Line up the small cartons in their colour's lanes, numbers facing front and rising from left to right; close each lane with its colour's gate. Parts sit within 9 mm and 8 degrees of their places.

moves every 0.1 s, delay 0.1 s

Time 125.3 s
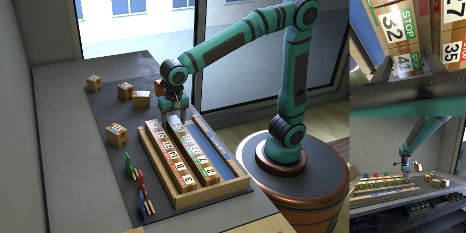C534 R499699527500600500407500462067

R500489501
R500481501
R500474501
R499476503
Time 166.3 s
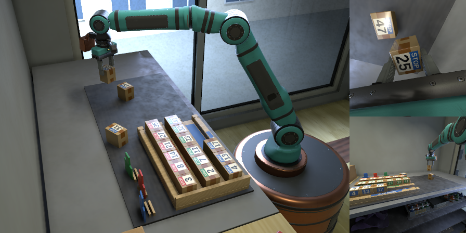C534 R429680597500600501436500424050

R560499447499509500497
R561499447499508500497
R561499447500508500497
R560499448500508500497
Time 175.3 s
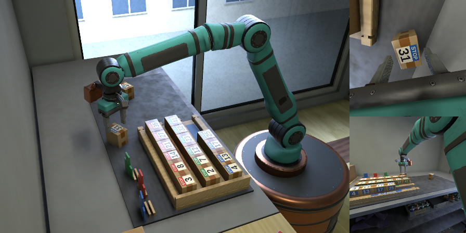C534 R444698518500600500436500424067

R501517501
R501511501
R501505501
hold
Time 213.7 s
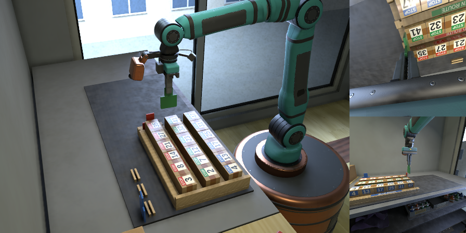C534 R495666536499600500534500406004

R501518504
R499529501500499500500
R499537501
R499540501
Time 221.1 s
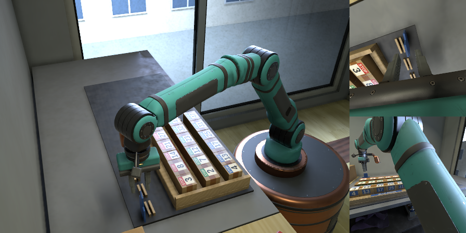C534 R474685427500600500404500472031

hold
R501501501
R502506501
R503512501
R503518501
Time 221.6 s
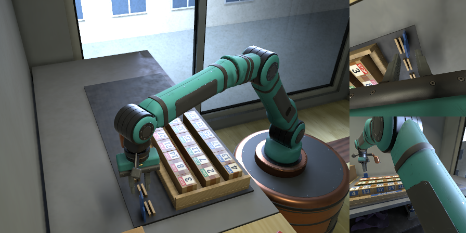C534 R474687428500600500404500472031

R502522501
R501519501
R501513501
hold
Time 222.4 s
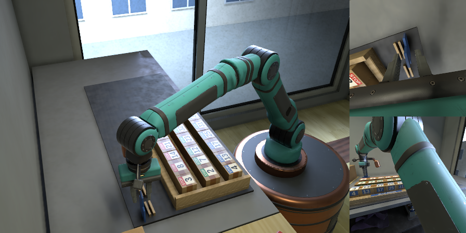C534 R475696428500600500404500472021

hold
hold
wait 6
R502498501
hold
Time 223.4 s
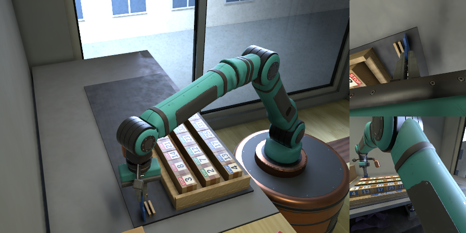C534 R475695428500600500404500472004

hold
R501498501
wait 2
R501492501
R501483501
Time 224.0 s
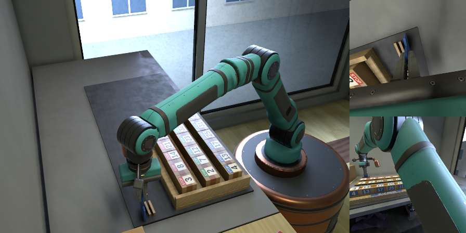C534 R475695428500600500404500472004

R502467504500499500500
R503455508500497500500
R507446519500493500500
R511444531500488500500
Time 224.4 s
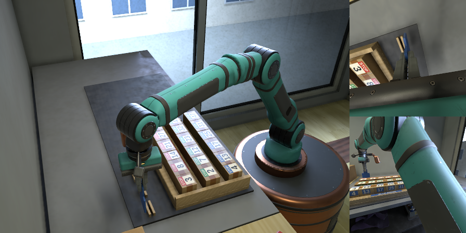C534 R476681430500600500405500469004

R516450547500482500500
R520461558500477500500
R522477567500473500500
R523489571500471500500
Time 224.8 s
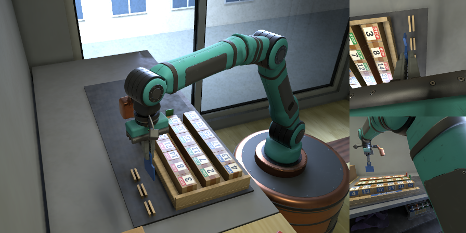C534 R482666449500600500417500445004

R524496573500471500500
R525498573501471500500
R525499573501471500500
R524499573501471500500
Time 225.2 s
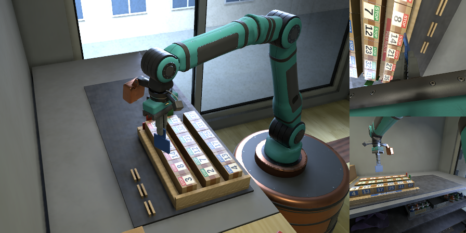C534 R491665475500600500443500418004

R524499573500471500500
R524499573500471500500
R523499573500470500500
R523499572500470500500
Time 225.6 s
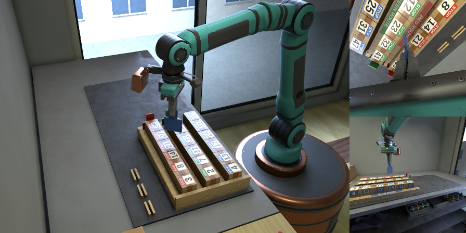C534 R500665502500600500477500403004

R523500572500471500500
R523500572500471501500
R522500569501472501500
R520499563501475500500
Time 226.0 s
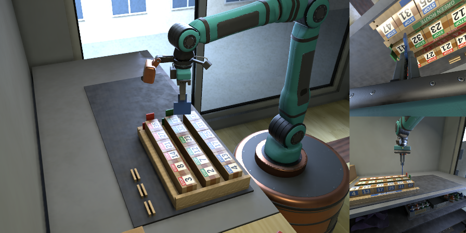C534 R509665528500600499514499401004

R516500550501480500500
R511501538500485499500
R506505523500490500500
R502510512
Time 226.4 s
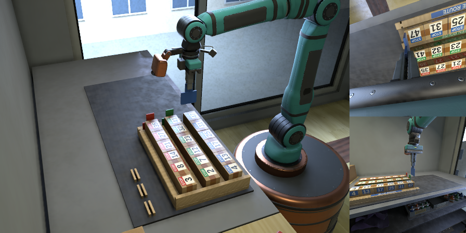C534 R514665543500600500534500406004

R500521504
R499530502
R499538501
R499538501
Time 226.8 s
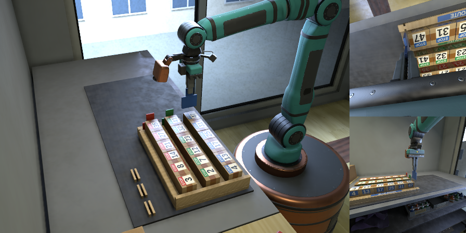C534 R515675544500600500536500407004

R499531501
R499521501
R499510501500500500500
hold
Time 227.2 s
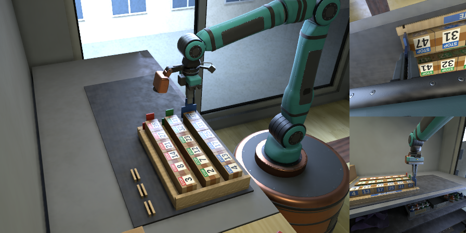C534 R515684544500600500536500407004

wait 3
R499501501
R498502501
R497502501
hold
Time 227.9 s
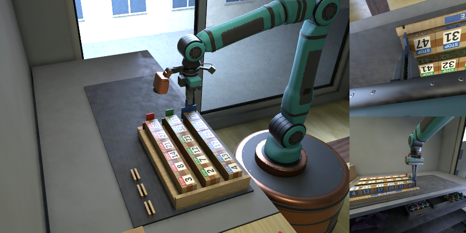C534 R514684544500600500536500407004

hold
hold
R500498500500500502500
R501497500501499504500
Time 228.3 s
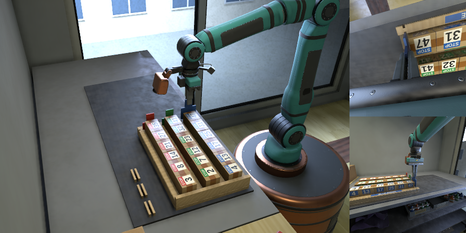C534 R514684544499600500536500407004

R501497501501499504500
hold
R499502501
R499503500
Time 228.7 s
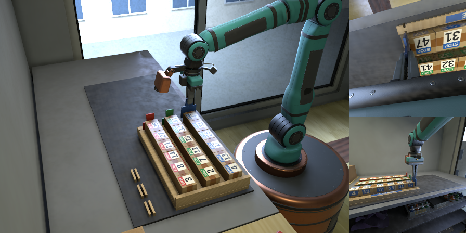C534 R515683544496600501536503407004

R499504501
R499504501
R499505501
R499505501
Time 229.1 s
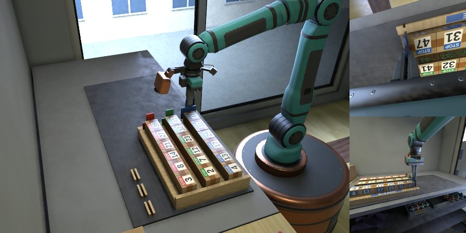C534 R515685544496600501536503407004

R499504501
hold
hold
hold
R499504501
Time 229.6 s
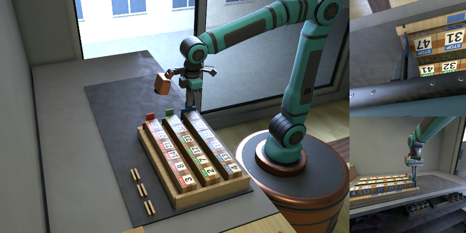C534 R515686544496600501536503407004

R499508501
R499511501
R499515501
R499517501
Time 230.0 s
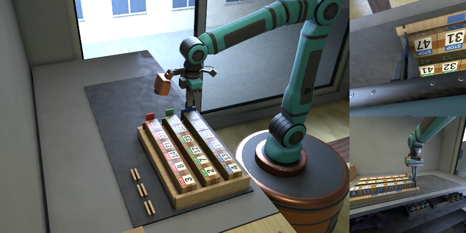C534 R515686544496600501536503407004

R499519501
R499519501499500501500
hold
hold
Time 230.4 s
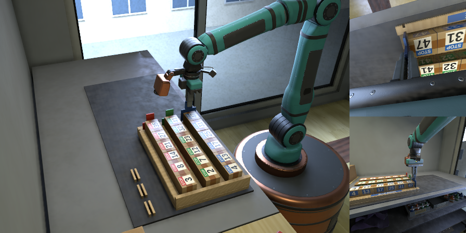C534 R514686543496600501536503407005

hold
R500513501
R500508501
R499503500
R499499501
R499497501499501499500
R499496502498501498500
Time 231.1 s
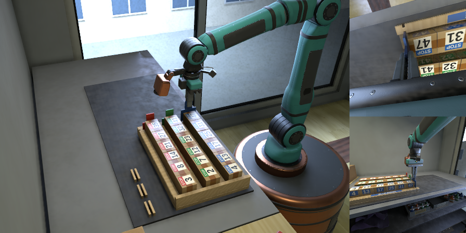C534 R514686543496600501536502407004

R498497502
R497499502499500498500
R498500501499500498500
hold
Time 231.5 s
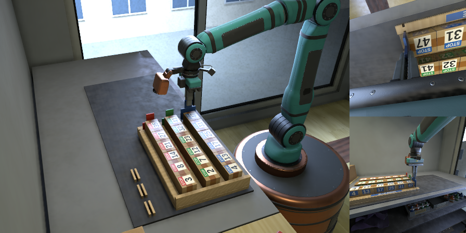C534 R514685544498600499536500407004

hold
hold
R499501501500500501500
R499502502499500502500
R500503502
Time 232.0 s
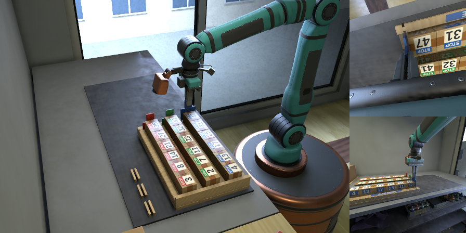C534 R514685544498600499536500407004

R500503501
R499505501
R499507501
hold
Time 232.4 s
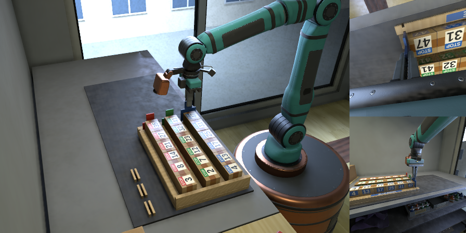C534 R514687544497600498536499407004

R499503501
hold
hold
R499504501
R499508501
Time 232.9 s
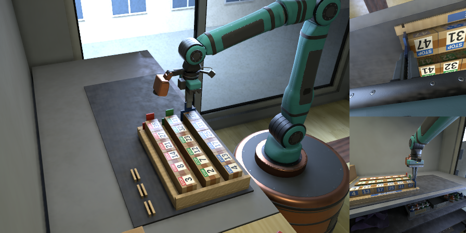C534 R514688544497600498536499407004

R499511501
R499511501
R499509501
R499506501
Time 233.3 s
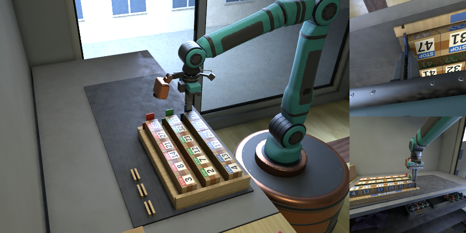C534 R514692544497600498536499407004

R499504501
hold
hold
R499501501500500500520
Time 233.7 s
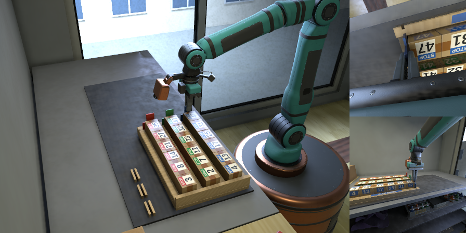C534 R514692544497600498536499407004

hold
hold
hold
hold
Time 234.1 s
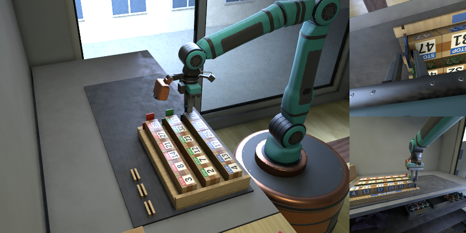C534 R514692544497600498536499407024

hold
R499497500
R499491500500500499500
R500480501
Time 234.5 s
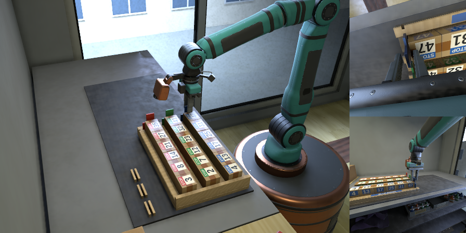C534 R514691544497600498536499407024

R500468501501500499500
R502456497
R505450489
R511448479500500499540
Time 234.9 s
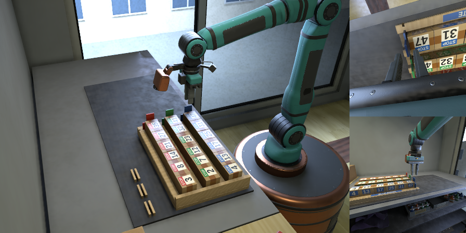C534 R515677542497600499536500407024

R517447468500500499540
R523450458500500499540
R527455449500500499540
R528466448500500498540
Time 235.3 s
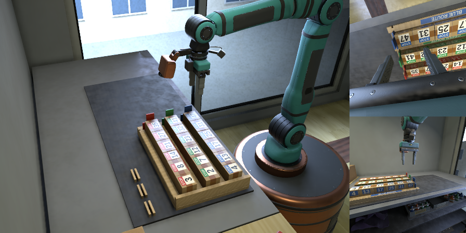C534 R523658528498600500536500407085

R525479454500500498525
R519490465
R512497476
R507500486500500499500
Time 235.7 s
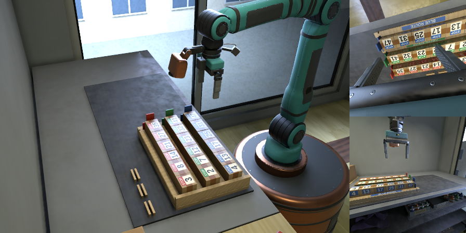C534 R530652514499600500536500407110

hold
hold
hold
hold
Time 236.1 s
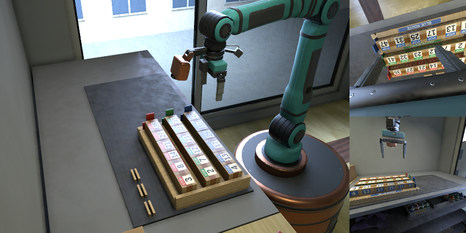C534 R531652512500600500536501407110

hold
hold
hold
hold
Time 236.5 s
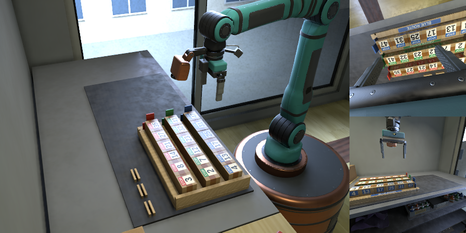C534 R531652512500600500536500407110

hold
hold
hold
hold
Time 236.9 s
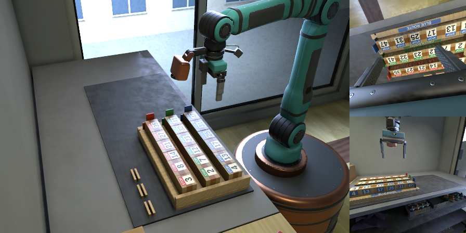C534 R531652512500600500536500407110

done
